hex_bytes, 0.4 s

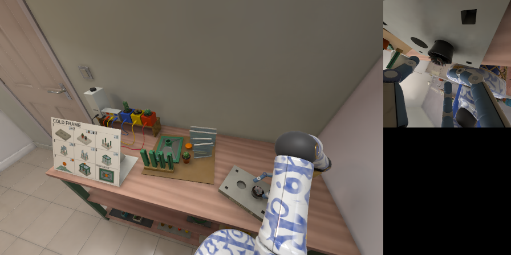R 330 633 295, -77 60 -23, 24 -6 -97, 56, tips 0 -68 147, 12 6 147, -21 14 149. Base. Camera 722, 0 64 77, 100 0 0

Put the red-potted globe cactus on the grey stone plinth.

73680B73381FA227FF9BB80080C8008008008007F27FD7F5800800800
